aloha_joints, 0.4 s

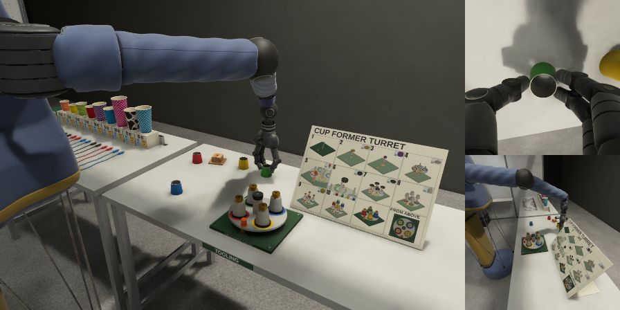R joints 87 25 -116 58 -65 11 54, 960 -285 45, 0 0 -100, 30 95 0, 37, tips 0 -31 177, 15 29 178, -15 28 178. Torso joints 837. Base. Camera -248 -944 710, 75 53 -40, 57 -82 -2
[1.516, 0.435, -2.024, 1.020, -1.129, 0.197, 0.944, 0.24, 0.000, -0.031, 0.177, 0.015, 0.029, 0.178, -0.015, 0.028, 0.178, 0.837, 0.000, 0.000, 0.000]

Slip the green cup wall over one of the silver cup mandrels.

[1.530, 0.455, -2.019, 1.064, -1.136, 0.179, 0.952, 0.22, 0.000, -0.028, 0.176, 0.015, 0.029, 0.177, -0.015, 0.026, 0.177, 0.837, 0.000, 0.000, 0.000]
